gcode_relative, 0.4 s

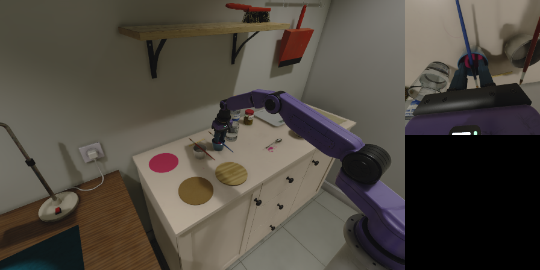R 695 -51 66, 17 -1 -98, 3 100 0, 28. Camera 54 490 646, 69 -47 -55, -56 -83 0

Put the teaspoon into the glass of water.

G91 G1 X-2.3 Y-4.0 Z22.9 A-1.3 B1.7 C4.3 S32.5
